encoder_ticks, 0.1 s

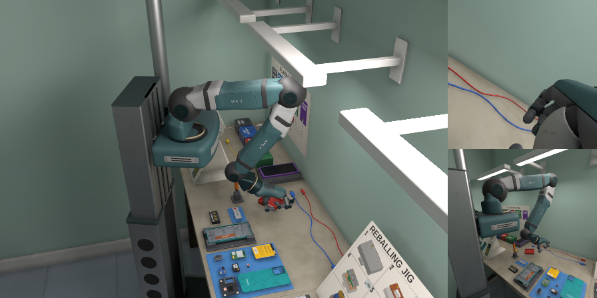R joints 2 74 142 -88 -1, 385 1 86, 26 -2 -97, 97 -3 26, 20, tips 16 23 106, 17 71 108, 6 44 74. Torso joints 826. Base. Camera 357 -1221 1095, -12 85 -52, 99 12 -3
2076,2888,3659,1052,2036,20,16,23,106,17,71,108,6,44,74,826,0,0,2048

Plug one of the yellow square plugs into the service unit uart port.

2075,2889,3660,1050,2037,20,16,22,107,16,72,108,6,44,74,826,15,1,2116
